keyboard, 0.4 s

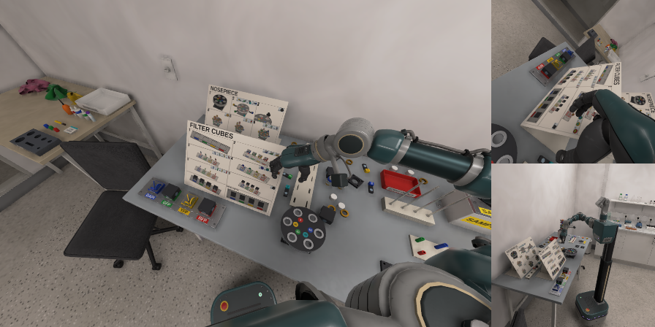R 135 445 306, 3 100 8, -96 0 29, 66, tips 15 6 125, 23 87 125, 6 87 126, -10 40 66, -22 39 59. Base. Head -14 51. Camera 681, 0 78 63, 100 0 0

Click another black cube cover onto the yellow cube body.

> d88 w35 i1 q1
